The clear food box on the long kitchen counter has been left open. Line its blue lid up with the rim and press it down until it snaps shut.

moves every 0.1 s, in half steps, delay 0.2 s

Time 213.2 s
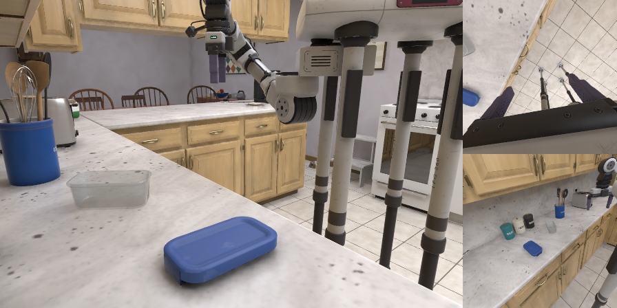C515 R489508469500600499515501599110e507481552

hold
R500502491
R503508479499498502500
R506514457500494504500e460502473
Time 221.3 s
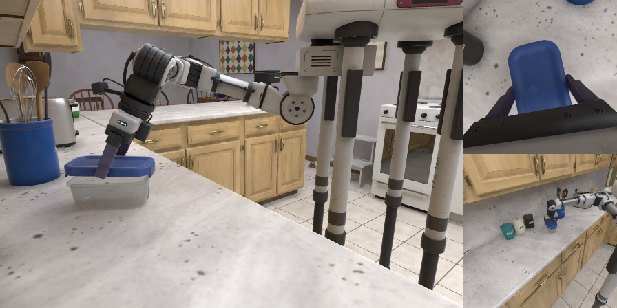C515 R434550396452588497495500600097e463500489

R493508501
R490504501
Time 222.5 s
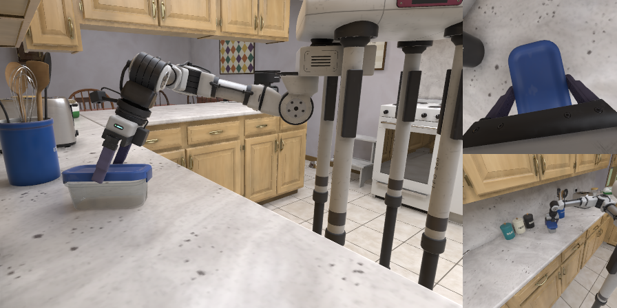C515 R432554396458590488495511599097e462506494

R500504491507500499500e502488476
R500506496512500500500
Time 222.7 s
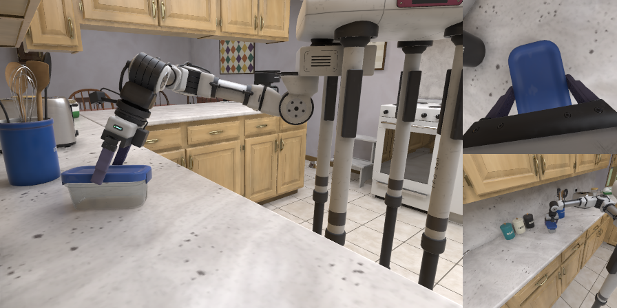C515 R432554395458590489495509599097e462506492

R500508500512500500500
R500508500511500501500
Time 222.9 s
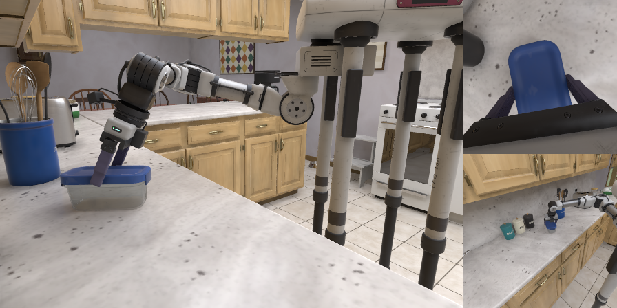C515 R432555394458590493495506600097e462504490

R500510500
R500512500
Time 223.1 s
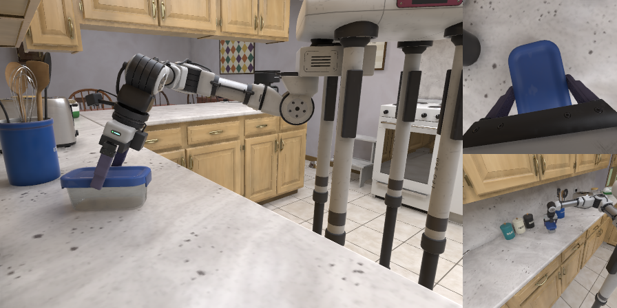C515 R432556394457590496495502600097e462504488

R500514500
R500518500500500500500
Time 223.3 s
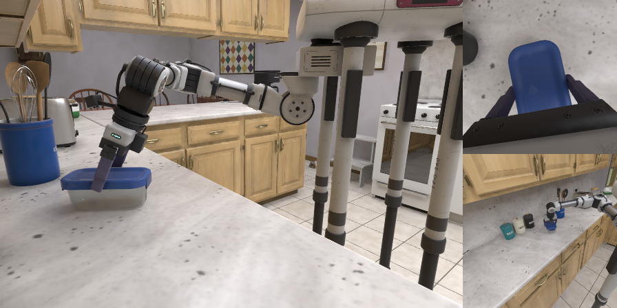C515 R432556394457590497495500600097e462504487

R500520500
R500526500
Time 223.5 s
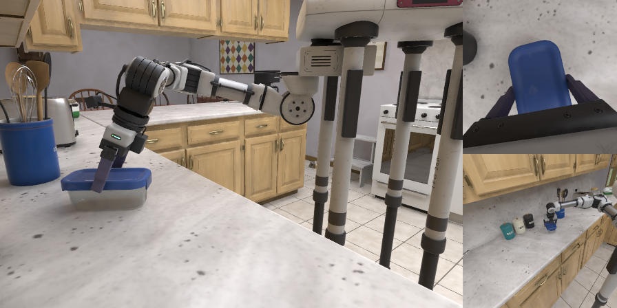C515 R432556395457590498495500600097e462505487

R498502499
hold
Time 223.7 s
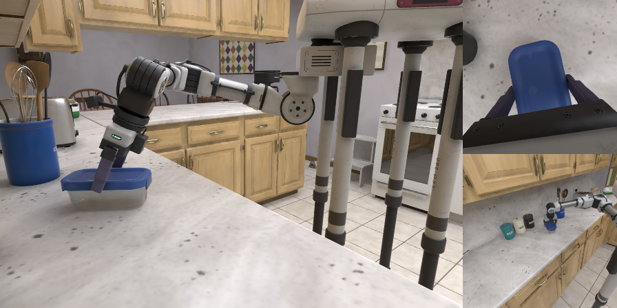C515 R432556395456590498495500600097e462505487

hold
R502502501
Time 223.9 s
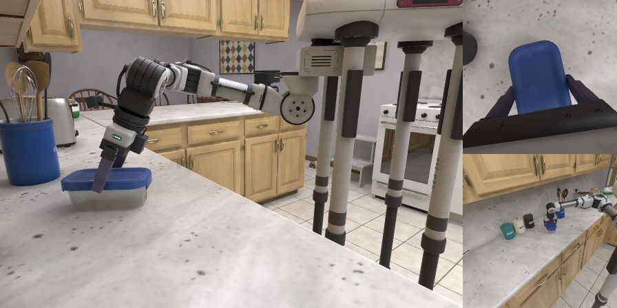C515 R431556394457590498495500600097e462505487

hold
hold
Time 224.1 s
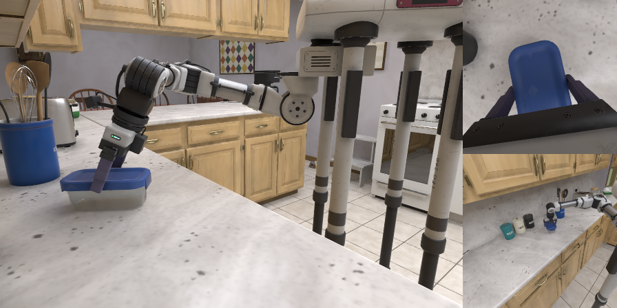C515 R432556394457590498495500600097e462505487

R500500500500500500500
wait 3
R500500500500500500513
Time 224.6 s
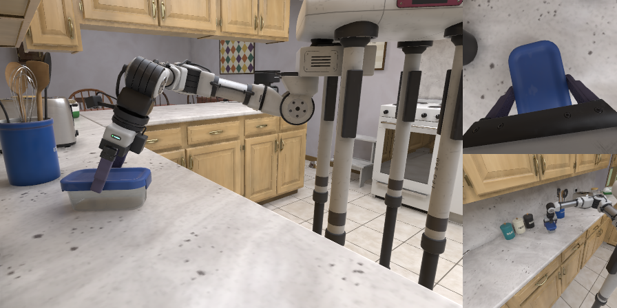C515 R432556394457590498495500600097e462505487

hold
hold
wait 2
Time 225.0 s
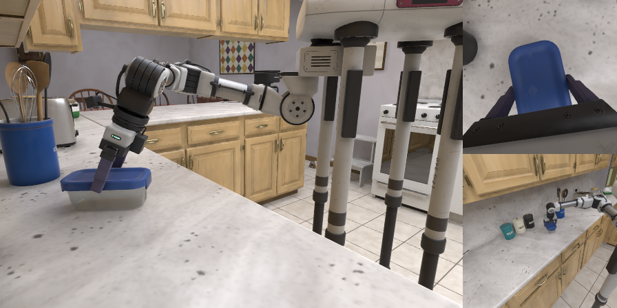C515 R432556394457590498495500600105e462505487

R500494500
R500484500
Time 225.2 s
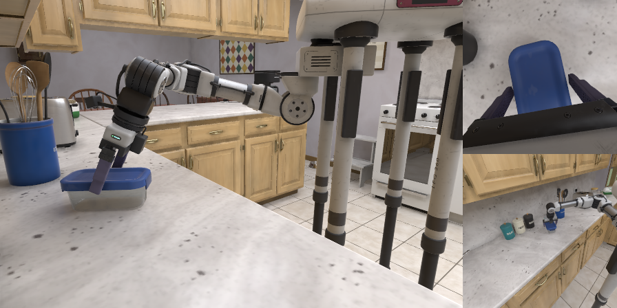C515 R432556394457590498495500600110e462505487

R502464501
R503444499
